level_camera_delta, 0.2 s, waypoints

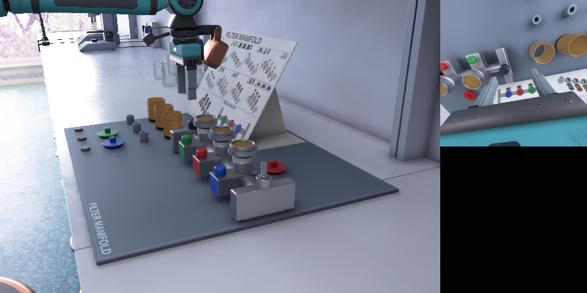R -89 237 1043, 0 100 -1, -39 1 92, 70. Base. Camera 391, -1 35 94, 100 2 0

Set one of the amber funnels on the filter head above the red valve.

R450509603501500500500 B501500500
